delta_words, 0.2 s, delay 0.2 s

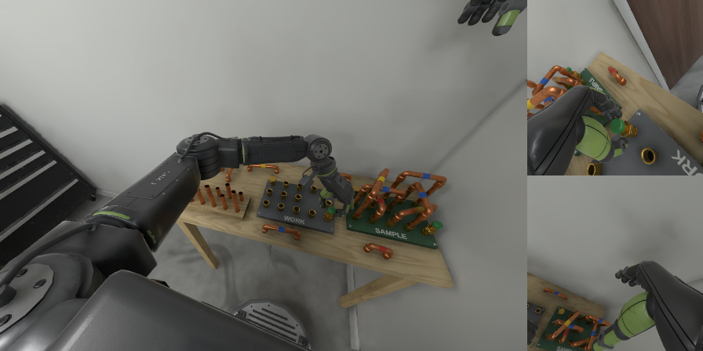R 341 37 361, 0 100 0, 36 0 93, 96, tips 15 -12 123, 21 106 124, 4 106 125, -13 107 122, -28 104 102. L 216 492 304, -2 100 1, -86 -2 51, 32, tips 15 -23 124, 24 -70 125, 6 -71 125, -10 -40 63, -22 -40 56. Base. Camera 559, 0 74 68, 100 0 0

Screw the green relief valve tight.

R right 0 tipaway 0 L near 1 ccw 37 tipright 1 close 1t500500500i500500500m500500500r500500503l501501503 B500500500
